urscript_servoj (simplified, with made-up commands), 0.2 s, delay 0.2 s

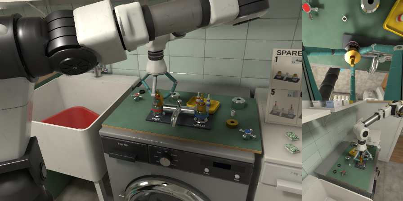R joints 42 104 -59 115 -88 70 -18, 313 -474 924, 0 0 -100, -85 -53 0, 38, tips 0 -25 167, 22 12 167, -22 14 167. Torso joints 392. Base. Camera -461 -253 1383, 85 -21 -48, -27 -96 -6
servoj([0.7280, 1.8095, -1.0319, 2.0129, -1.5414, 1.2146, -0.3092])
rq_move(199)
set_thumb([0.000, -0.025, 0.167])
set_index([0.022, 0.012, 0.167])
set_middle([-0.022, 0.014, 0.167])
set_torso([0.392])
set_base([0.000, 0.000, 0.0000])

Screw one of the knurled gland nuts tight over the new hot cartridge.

servoj([0.7315, 1.8072, -1.0317, 2.0122, -1.5392, 1.2193, 0.7774])
rq_move(221)
set_thumb([0.000, -0.019, 0.164])
set_index([0.013, 0.009, 0.163])
set_middle([-0.015, 0.008, 0.164])
set_base([0.000, 0.000, 0.0001])
